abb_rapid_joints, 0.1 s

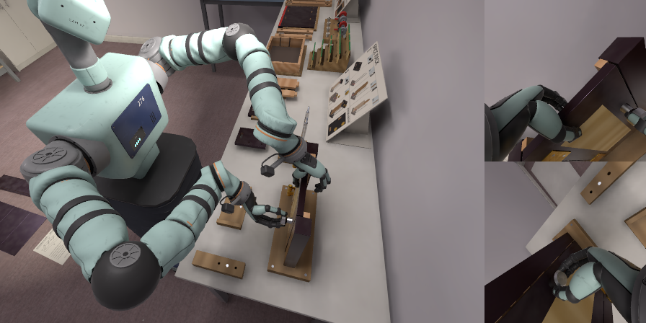R joints 90 51 -98 121 58 -94 -48, 520 -137 219, 100 0 -2, -2 -11 -99, 21, tips 10 22 104, 20 55 105, 5 54 105. L joints 110 22 -94 71 -124 78 -124, 570 -61 278, 0 0 -100, -100 0 0, 36, tips 13 -15 104, 18 -63 105, 4 -64 105. Torso joints 326. Base. Camera 516 -396 795, -20 58 -79, 96 26 -6
T_ROB_R: MoveAbsJ [90.0,50.8,-98.1,121.5,57.9,-93.9,-47.8], vmax, fine, tool0;
T_ROB_R: g_MoveTo 20.7;
T_ROB_R: Set_thumb [9.7,21.6,103.8];
T_ROB_R: Set_index [20.4,55.5,104.8];
T_ROB_R: Set_middle [5.2,54.3,104.5];
T_ROB_L: MoveAbsJ [110.5,22.0,-94.1,70.5,-124.5,77.7,-124.0], vmax, fine, tool0;
T_ROB_L: g_MoveTo 36.3;
T_ROB_L: Set_thumb [13.2,-14.9,104.4];
T_ROB_L: Set_index [17.8,-63.5,105.0];
T_ROB_L: Set_middle [3.5,-64.0,105.2];
Set_torso [326.3];
Set_base [0.0,0.0,0.0];

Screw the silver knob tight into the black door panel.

T_ROB_R: MoveAbsJ [80.6,60.3,-90.3,124.6,40.5,-71.0,-41.1], vmax, fine, tool0;
T_ROB_R: g_MoveTo 6.2;
T_ROB_R: Set_thumb [14.6,38.3,99.4];
T_ROB_R: Set_index [19.2,48.6,102.6];
T_ROB_R: Set_middle [5.1,48.0,102.4];
T_ROB_L: MoveAbsJ [110.3,21.7,-94.1,69.5,-124.3,77.5,-124.7], vmax, fine, tool0;
T_ROB_L: g_MoveTo 21.7;
T_ROB_L: Set_thumb [13.3,-29.7,102.4];
T_ROB_L: Set_index [17.8,-63.7,105.0];
T_ROB_L: Set_middle [3.5,-63.9,105.1];
Set_base [0.1,0.1,0.0];
